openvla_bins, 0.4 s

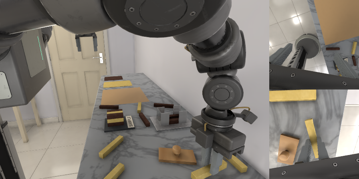R 196 198 382, 3 95 30, 39 27 -88, 17. L -288 -244 896, 3 95 30, 93 8 -35, 110. Base. Camera 352, -3 -95 -30

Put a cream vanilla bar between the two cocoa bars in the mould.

122 75 159 129 141 127 25 128 128 128 128 128 128 255 128 128 128
